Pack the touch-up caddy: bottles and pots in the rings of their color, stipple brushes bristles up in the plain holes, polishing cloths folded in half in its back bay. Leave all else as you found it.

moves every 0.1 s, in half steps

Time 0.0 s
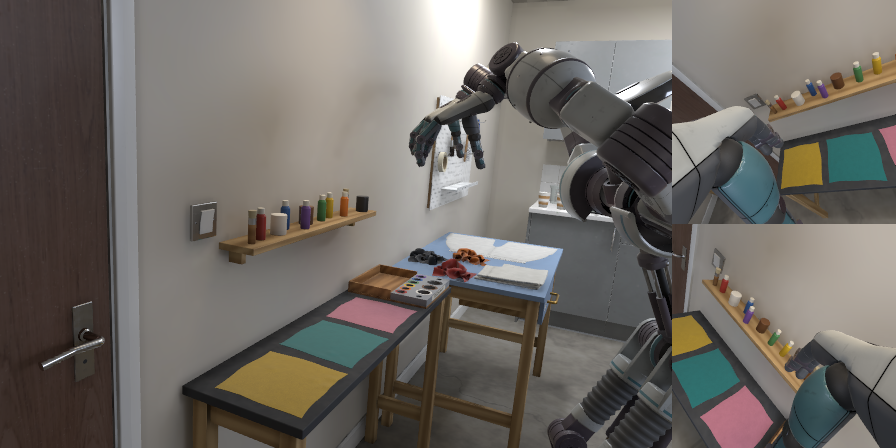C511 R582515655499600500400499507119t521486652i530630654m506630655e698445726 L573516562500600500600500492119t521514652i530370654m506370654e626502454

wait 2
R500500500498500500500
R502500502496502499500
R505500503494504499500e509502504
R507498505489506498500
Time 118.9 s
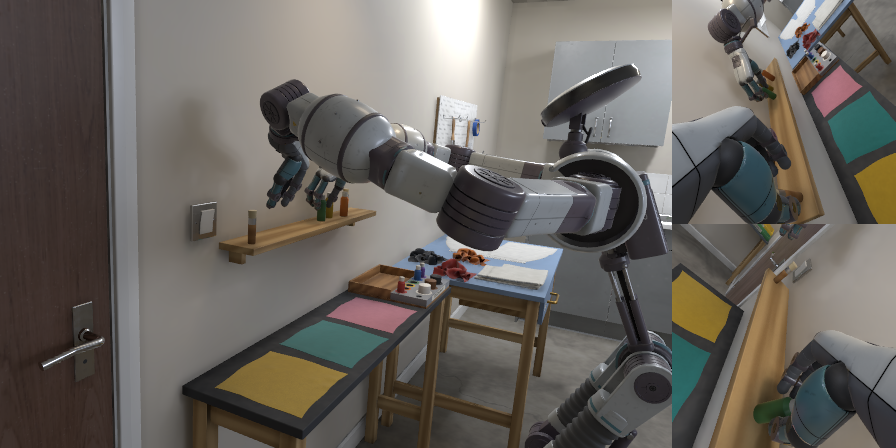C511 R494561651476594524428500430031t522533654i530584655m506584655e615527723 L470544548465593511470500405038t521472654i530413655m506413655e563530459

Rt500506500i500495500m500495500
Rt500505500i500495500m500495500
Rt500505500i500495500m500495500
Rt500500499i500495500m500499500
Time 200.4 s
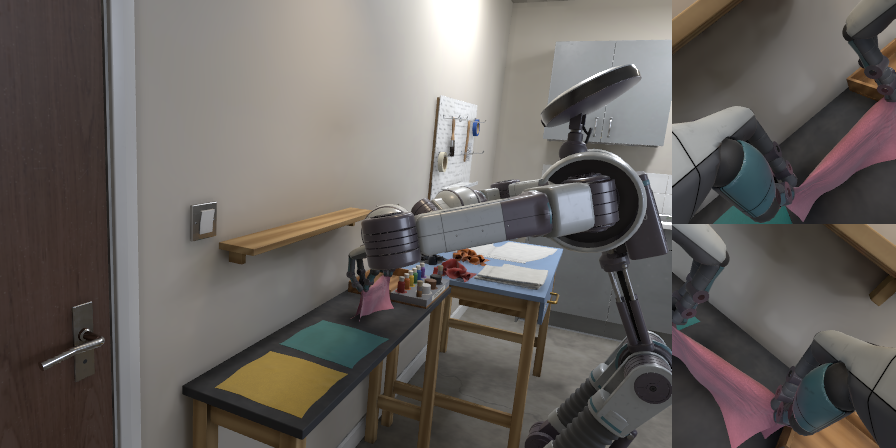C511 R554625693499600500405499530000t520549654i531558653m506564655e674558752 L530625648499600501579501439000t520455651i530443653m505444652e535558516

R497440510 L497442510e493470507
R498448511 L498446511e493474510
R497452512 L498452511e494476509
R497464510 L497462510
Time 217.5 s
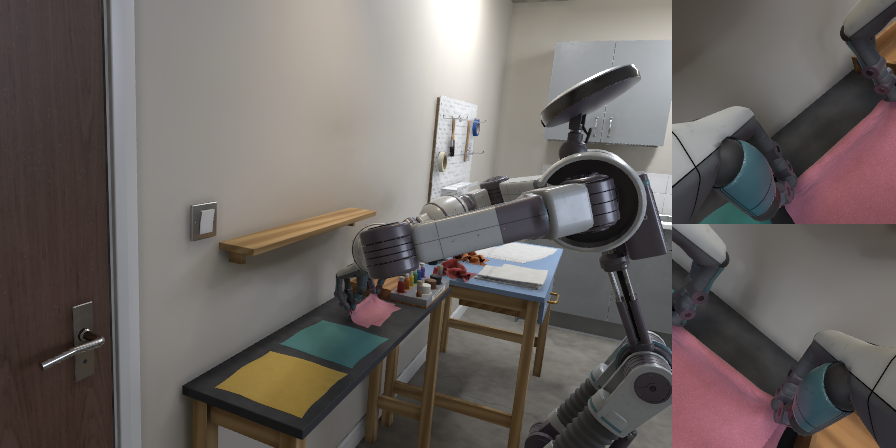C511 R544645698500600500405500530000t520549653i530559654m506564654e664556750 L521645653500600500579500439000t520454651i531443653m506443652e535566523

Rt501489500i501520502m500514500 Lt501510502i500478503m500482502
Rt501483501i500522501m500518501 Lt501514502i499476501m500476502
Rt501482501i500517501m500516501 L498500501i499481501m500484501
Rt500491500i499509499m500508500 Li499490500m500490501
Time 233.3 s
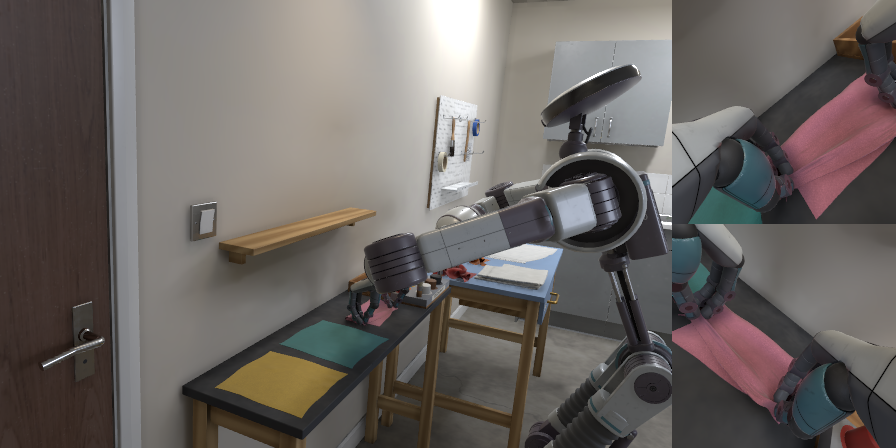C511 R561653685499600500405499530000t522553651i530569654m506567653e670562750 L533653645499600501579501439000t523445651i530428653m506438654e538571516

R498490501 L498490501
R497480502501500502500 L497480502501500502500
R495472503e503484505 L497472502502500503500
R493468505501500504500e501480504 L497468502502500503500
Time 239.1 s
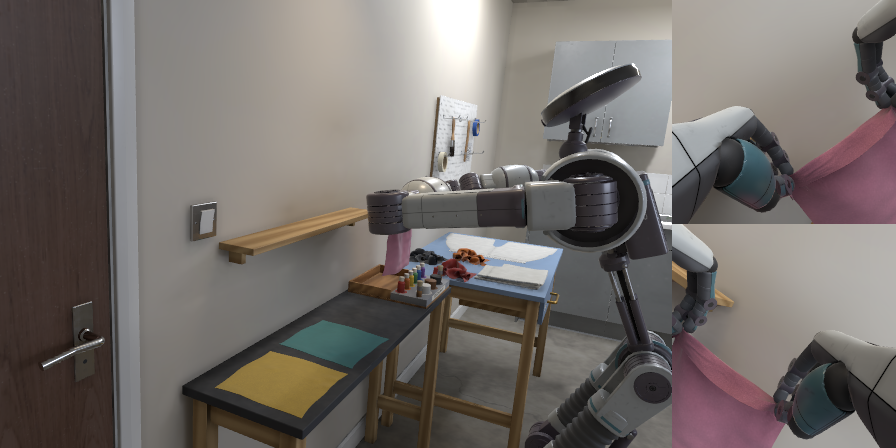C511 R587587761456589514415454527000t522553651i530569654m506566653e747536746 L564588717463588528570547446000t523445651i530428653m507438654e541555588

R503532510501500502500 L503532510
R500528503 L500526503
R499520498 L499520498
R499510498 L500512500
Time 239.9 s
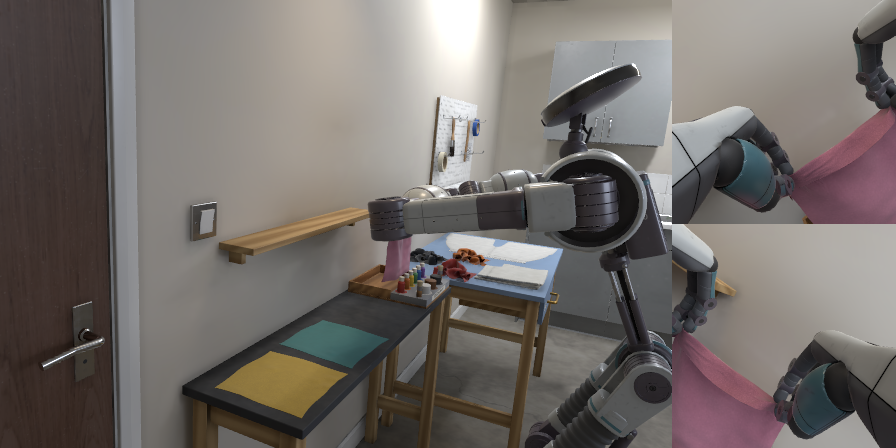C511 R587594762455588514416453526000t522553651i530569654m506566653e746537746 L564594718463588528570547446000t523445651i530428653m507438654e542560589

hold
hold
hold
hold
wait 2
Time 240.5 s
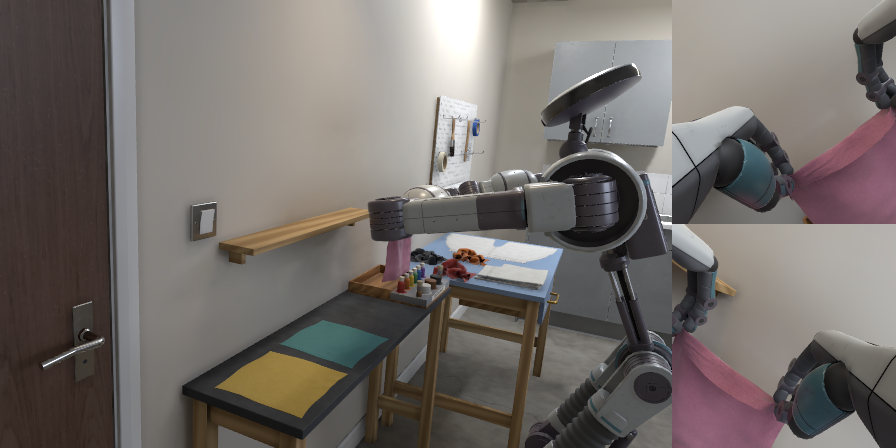C511 R587594762455588514416453526000t522553651i530569654m506566653e746537746 L564594718463588529570547446000t523445651i530428653m507438654e542560589

R499508498 L503508498e499498498
R500516497 L508516494e499502498
R502522496 L511520492
R502520496 L511520492
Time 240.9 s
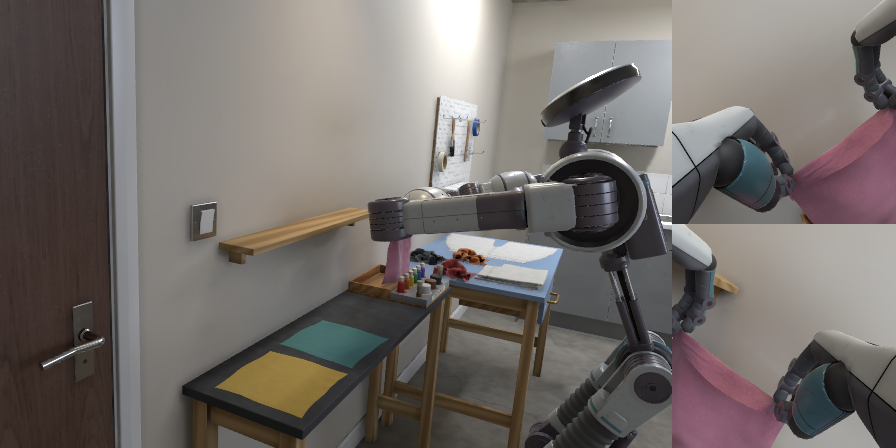C511 R587597762455588514416453526000t522553651i530569654m506566653e746537746 L565597717463588529570547446000t523445651i530428653m507438654e542561589

R502518496 L513518494
R502516496 L511520492
R505514497 L511518492
R505514497498500501500 L511516492501500502500
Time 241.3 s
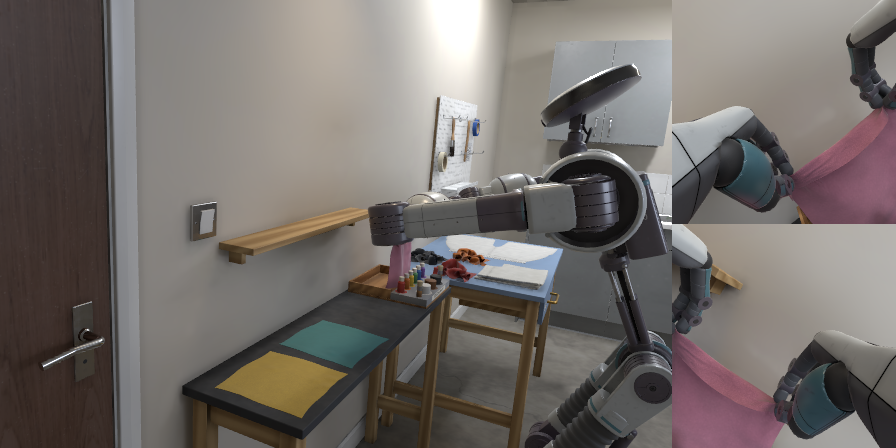C511 R588600761455588514416453526000t522553651i530569654m506566653e746538746 L568600715463588529570547446000t523445651i530428653m507438654e542563588

R505514497500500503500 L513516494
R505514497 L511518495502500503500e502506499
R502516499501500502500 L502516499
R495516503501500502500 L491516504501500502500
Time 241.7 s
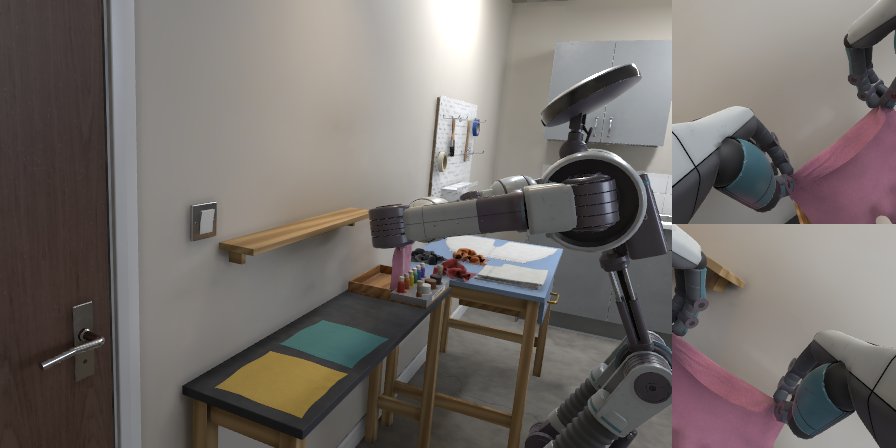C511 R589603760454588515417452526000t522553651i530569654m506566653e746538746 L569604715461587530569549447000t523445651i530428653m507438654e543565588

R490518507500500503500 L483518510501500502500
R484514509500500503500 L478516513
R483512510 L473512514
R483508510 L473508514e496496498
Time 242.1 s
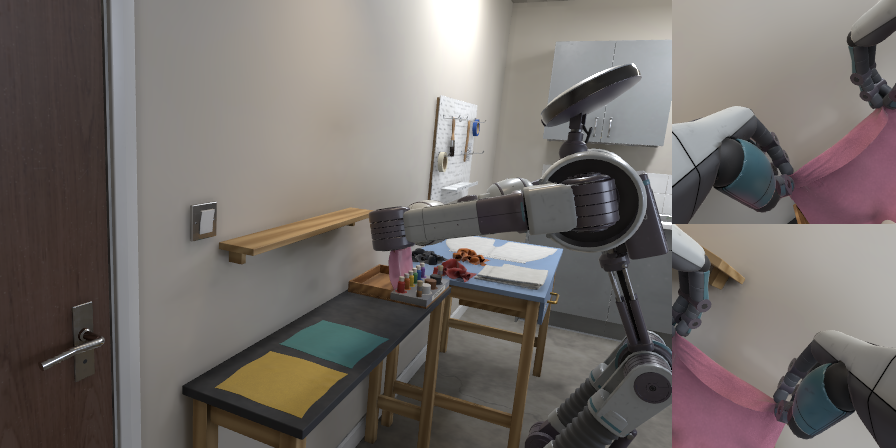C511 R586606762452587514417450526000t522553651i530569654m506566653e743539747 L565607717461587530569550447000t523445651i530428653m507438654e543567588

R482508513 L470506514e497492500
R478506513 L470504516e499494498
R476506515 L468504518e499498498
R475510513 L468510518e499500498
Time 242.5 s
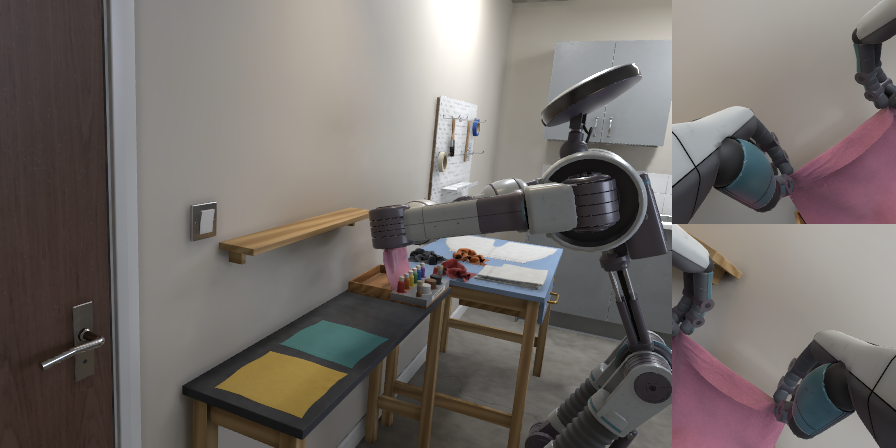C511 R581607765452587514417450526000t522553651i530569654m506566653e738539749 L559608721461587530569550447000t523445651i530428653m507438654e543565588

R473516514 L467516516e499504498
R469520515 L467518516e502506499
R470532516 L467530516e504512499
R467534516 L468536518e504514499
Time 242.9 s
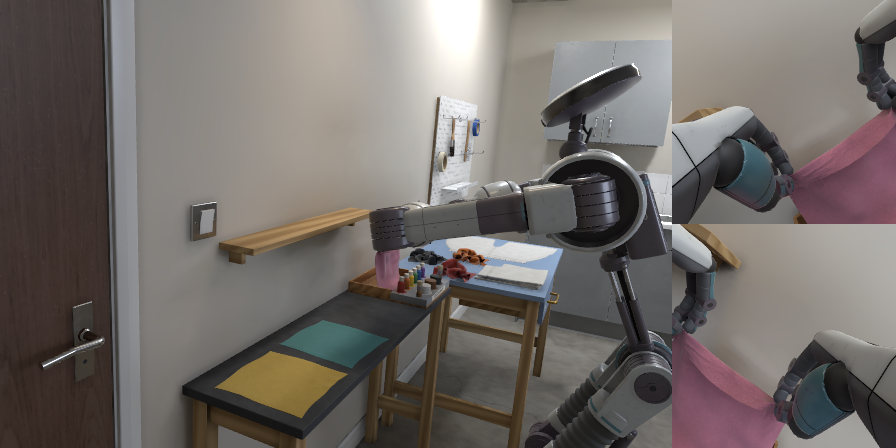C511 R575612768453587514417450526000t522553651i530569654m506566653e731541751 L552612724460587530569550447000t523445651i530428653m507438654e543567588

R468538518 L470540516e506516501
R469542515 L470540514e506518501
R470538516 L470536514e506514501
R472538515 L473538514e505516504
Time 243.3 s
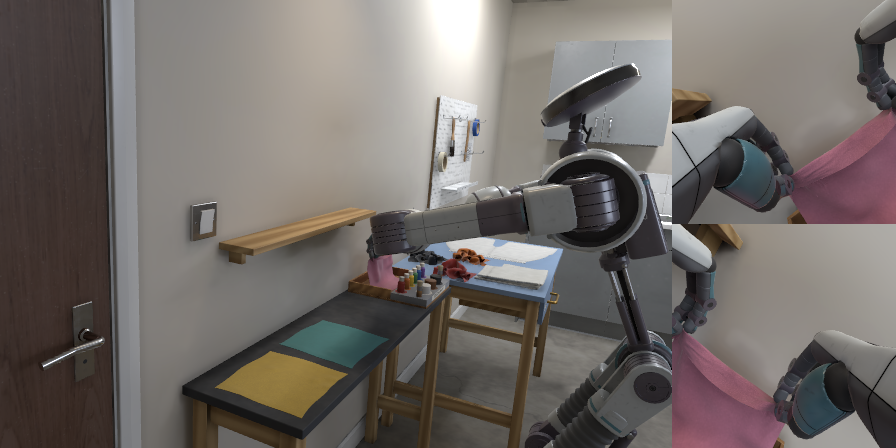C511 R569620771453587514417450526000t522553651i530569654m506566653e723545753 L546620727461587530569550447000t523445651i530428653m507438654e545570589

R473538514 L473538514e506516505
R475538513 L475538513e508516504
R477532512 L475532510e507514503
R480530510 L480530510e507514503
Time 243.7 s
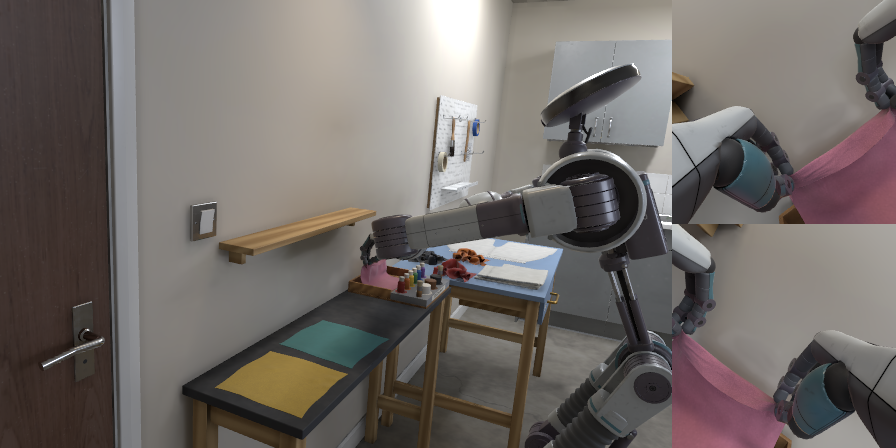C511 R564628774452587514417450526000t522553651i530569654m506566653e716549754 L540628730460587530569550447000t523445651i530428653m507438654e546573590

R485526506 L485526506e505512504
R489516505 L489518505e504506502
R495510503 L495510503
hold
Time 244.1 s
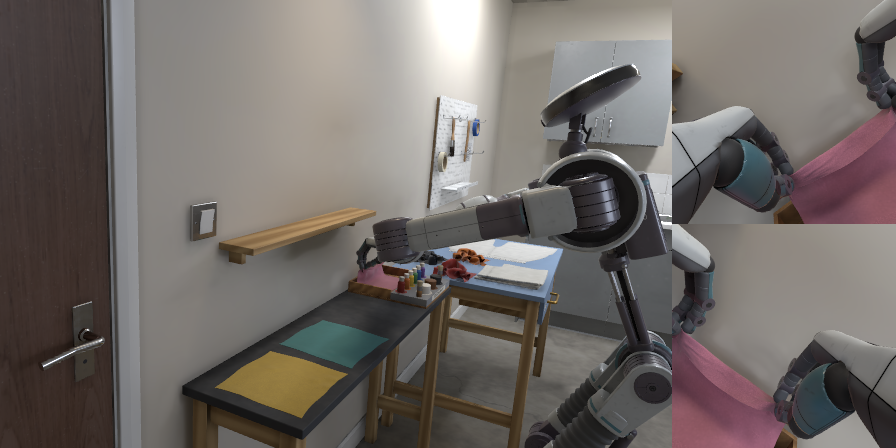C511 R561632776453587514417450526000t522553651i530569654m506566653e713552754 L538632731461587530569550447000t523445651i530428653m507438654e547575591

hold
hold
hold
R503508498500500497500 L503508498499500498500
R508516497499500496500 L507516495498500497500
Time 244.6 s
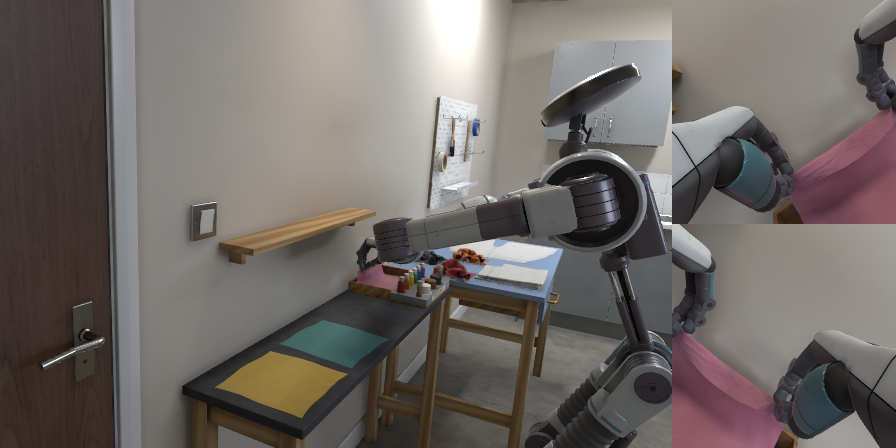C511 R561632775453587515417451526000t522553651i530569654m506566653e713552754 L538632731461587530569549447000t523445651i530428653m507438654e547575591

R509520496498500494500 L509520496495500493500
R511520495497500490500 L509518496494500492500
R510516493496500488500e486472505 L512516496494500492500
R511516492496500488500e482468506 L514516492493500490500
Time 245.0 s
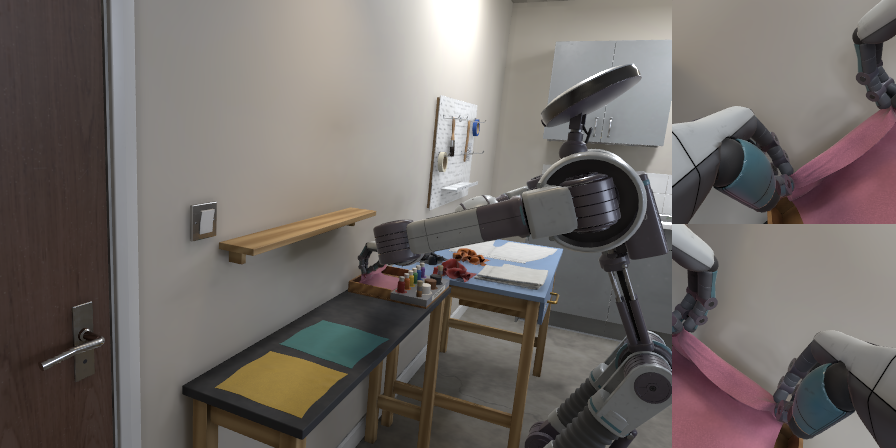C511 R564636774458590513414456527000t522553651i530569654m506566653e712550755 L540636730465590527571544445000t523445651i530428653m507438654e548576591

R514516492495500486500e486466505 L516516491491500487500
R517514493496500483500 L516514491490500485500
R520512490495500479500 L519512492487502485500
R519512489493500476500 L521512492484502482500e497488507
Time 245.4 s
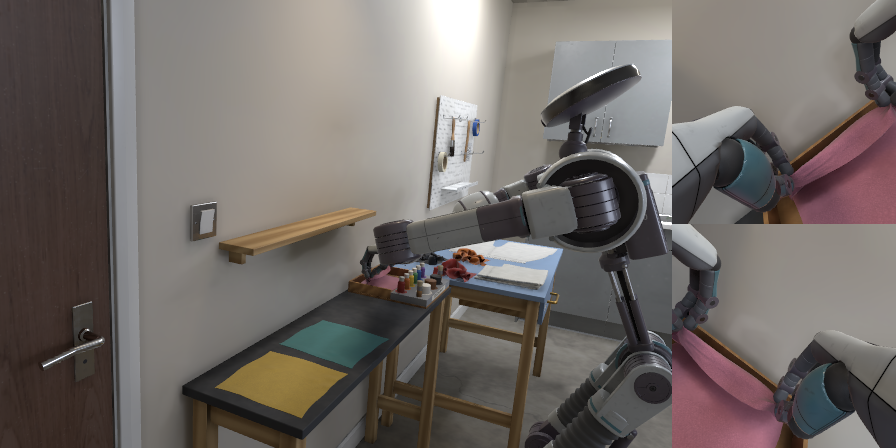C511 R567640772469594510410467528000t522553651i530569654m506566653e708542756 L544640728474594520575533442000t523445651i530428653m507438654e548576591

R519510489493500476500 L523510491485500479500e499486508
R520510490493500476500e467450502 L520510490485500479500
R520510490493500473500e468458500 L519508492485500479500
R520512490492500471500e463462499 L519510492484500477500
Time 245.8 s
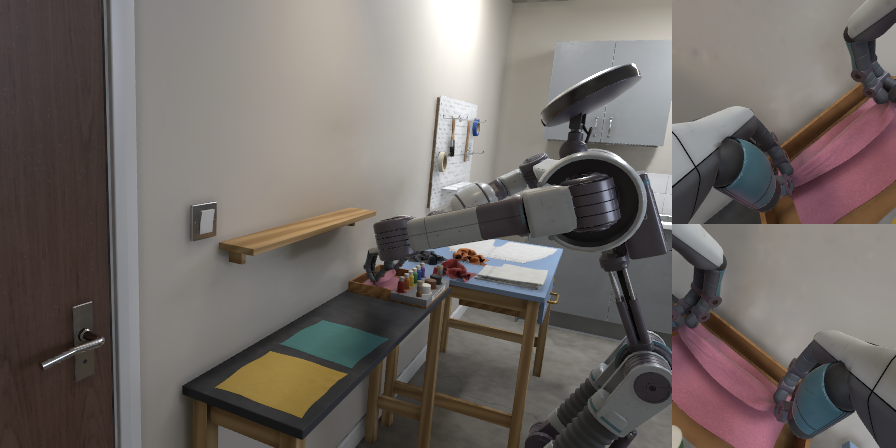C511 R572642770485599505406484530000t522553651i530569654m506566653e702532756 L549642726488599510578515439000t523445651i530428653m507438654e548574593

R517510490492500471500e460466499 L517512490481500477500
R515506490492502471500e467476499 L514508492482500478500
R515510490493500473500e473496500 L517510493485500479500
R511510492494500477500e483508500 L514508495487500482500
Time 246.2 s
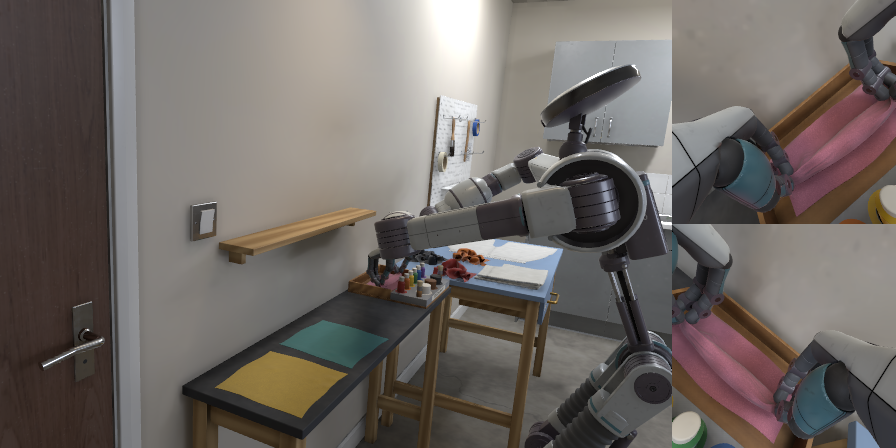C511 R577644767505600499405505530000t522553651i530569654m506566653e696528756 L553645723504600497579495439000t523445651i530428653m507438654e549573595

R509510496494500485500e486512500 L509508496491500487500
R507514495496500488500e490510500 L505514497493500490500
R502512499498500494500e493514500 L502514499
R496510501e496516501 L497510502
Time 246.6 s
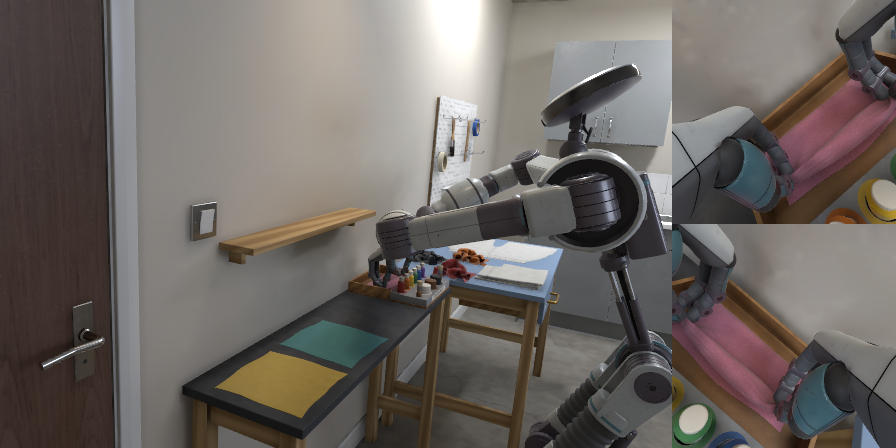C511 R578646766513599496406514530000t522553651i530569654m506566653e694530756 L555646723511599492578487439000t524445651i530427653m507438654e550574597

R493514505t503521491e496518501 L492514503
R489512505e493518500 L489512505
Ri499483493 L491504504
R497504502m501494497
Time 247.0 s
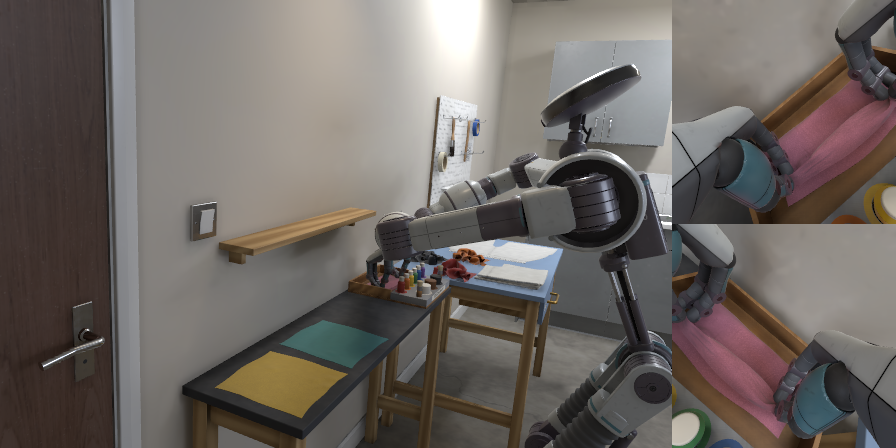C511 R577649767513599496406514530000t522553651i530569654m506567653e693533756 L553649724511599492578486439000t524445651i530427653m507438654e551575597

hold
L500500500
R500496500 L498498501
R497484502501500509500e523510501 L497484502505500507500
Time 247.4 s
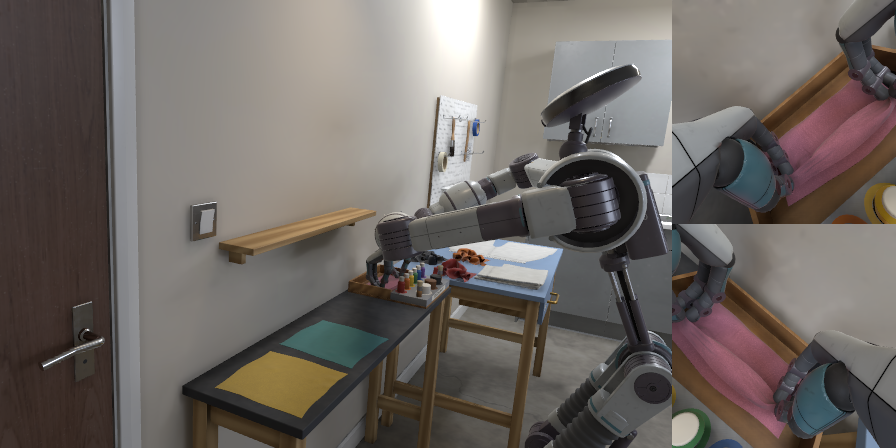C511 R577649767513599496406514530000t522553651i531569654m506567653e693533756 L553649724511599492578487439000t524445651i530427653m507438654e551575597

R492470506506500518500e543518501 L492468503510500515500
R490462507507500524500e554516501 L491460504515500521500
R489462505509500526500e542512500 L491464504515500521500
R487464506509500526500 L487466506515500521500
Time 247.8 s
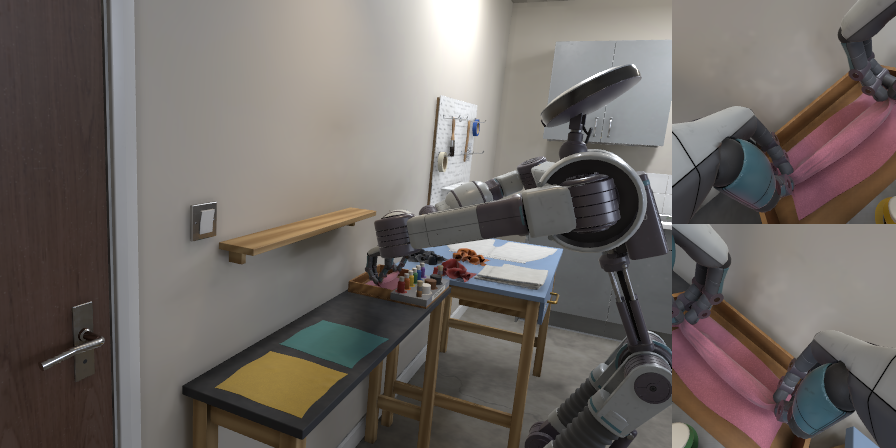C511 R574642769499600501405498530000t522553651i531569654m506567653e702536756 L551642725498600501579502439000t524445651i530427653m507438654e548572595

R484468509507500527500 L483468507515500521500
R483470510507500527500 L480470507516500523500
R481468511508500529500 L480468510520500525500
R479466512510500532500 L478468511520500525500e493496490
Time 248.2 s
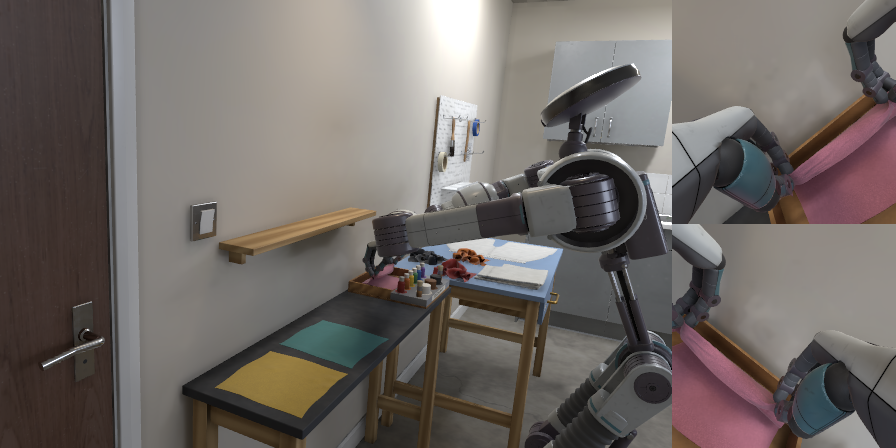C511 R570635771480598507407479530000t522553651i531569654m506567653e709540756 L547635727482597514577522440000t524445651i530427653m507438654e546571592

R478470511509500533500 L477472512519500526500e495496493
R477478512508500531500 L477476512519500526500e499500496
R478488513508500529500 L478486511517500524500e501510494
R478500513509500526500e510550493 L475498510515500521500e505516497
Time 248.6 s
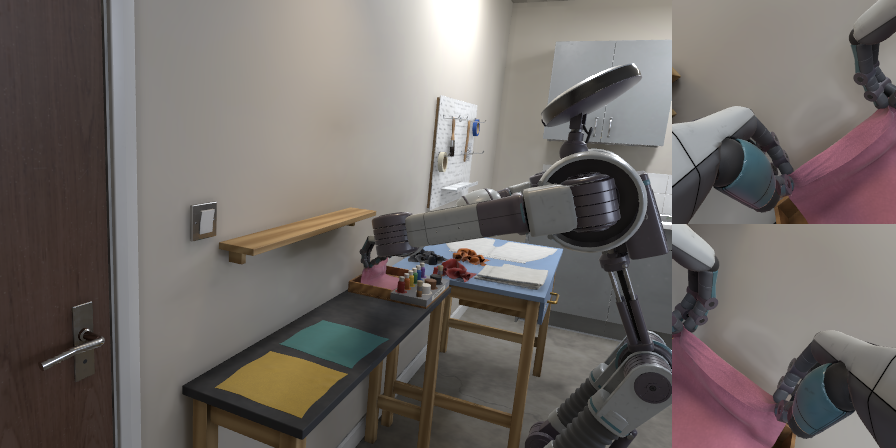C511 R564629774459591513414457528000t522553651i531569654m506567653e715548754 L541629730466590527571543445000t524445651i530428653m507438654e546571591

R479508512507500524500e504552492 L477510509514500520500e506520498
R477510509505500521500e501554492 L478512511514500517500e508518501
R484520509504500517500e500556490 L484520509511500512500
R487520506e497546492 L487522506506500508500
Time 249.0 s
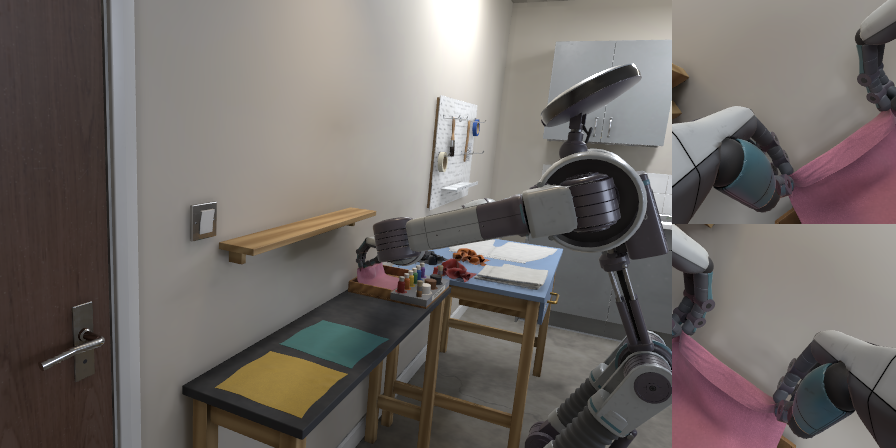C511 R559631776447583516421445525000t522553651i531569654m506567653e715558753 L536631732456583534566556449000t524445651i530428653m507438654e547575591

R492522506e495532493 L492522503
R494524502501500502500e494524495 L497522502
R497522500e495518496 L498520501
R503522498500500497500 L502522499498500497500
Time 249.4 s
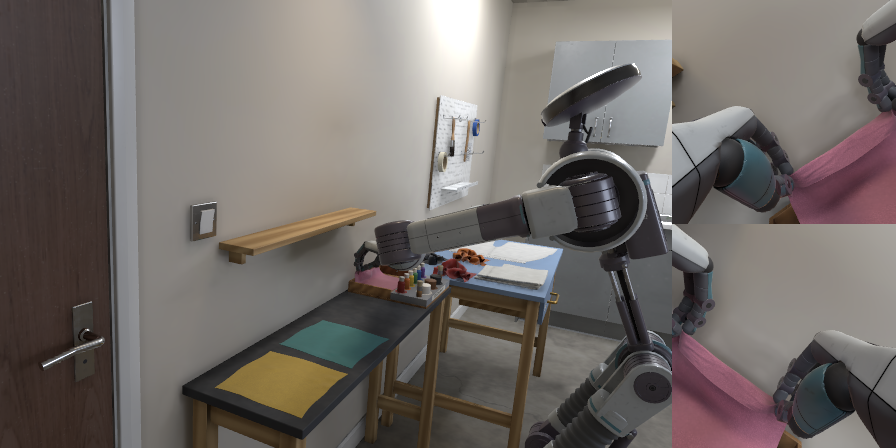C511 R558636777446582517422443525000t522553651i531569654m506567653e714563752 L535635733455582535565557450000t524445651i530428653m507438654e549578591

R508514497498500494500 L505516497495500493500
R513506494495500486500 L509508496492500489500
R521510488495500479500e491448511 L514510492487500482500
R523506488493500476500e487442512 L517508493485500479500
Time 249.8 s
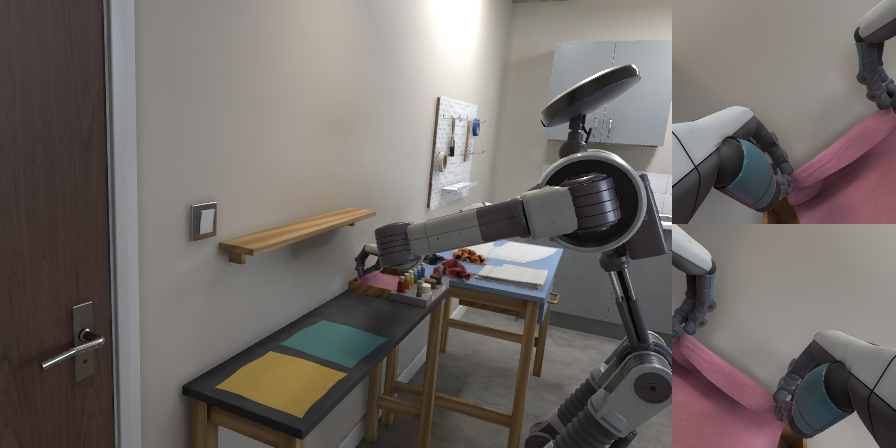C511 R561638775453587515417450526000t522553651i531569654m506567653e712558753 L537639732461587530569549447000t524445651i530428653m507438654e549578591

R525510487491500474500e485444510 L517506493485500479500
R522508489491500474500e480446510 L519508492483500480500
R520510490493500473500e479448508 L517508490483500480500
R517508490493500473500 L517506493485500479500
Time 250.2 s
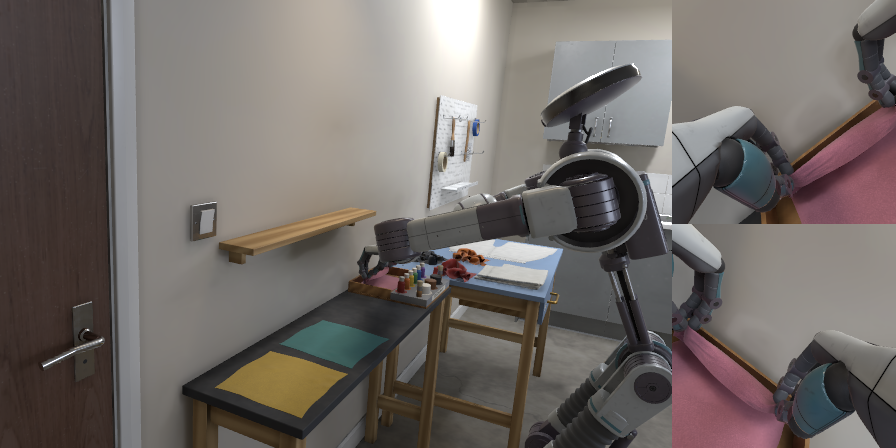C511 R566641773469595510410467529000t522553651i531569654m506567653e709547755 L542641730474595520575533442000t524445651i530428653m507438654e548575592

R516510488491500474500 L519510492484500477500
R517510490491500474500 L519510492484500477500
R519510492493502473500 L519510492485500479500e500486510
R519510492492502471500e474476501 L519510492482500478500
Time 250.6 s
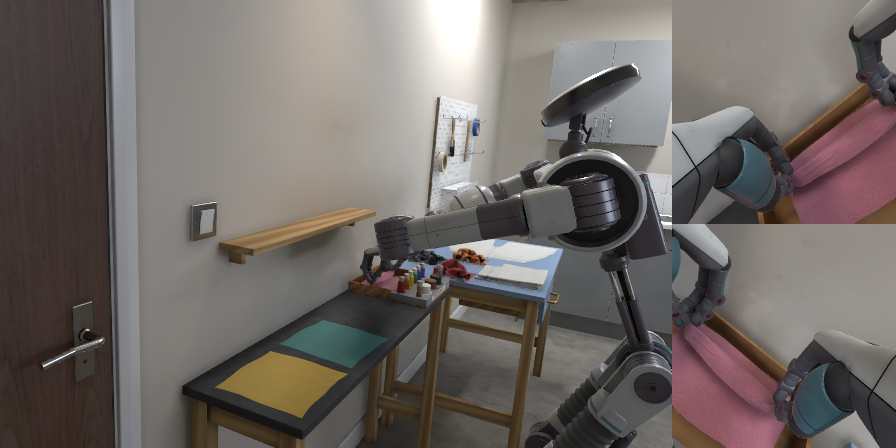C511 R571643771486599505406485530000t522553651i531569654m506567653e704538756 L546643727489599509579514440000t524445651i530427653m507438654e548573594

R519510489492500471500 L520510490482500478500
R519514489491500474500 L520512490485500479500
R515512490492500479500e478496501 L517512490487500482500
R510510493494500485500e486506500 L511510495491500487500
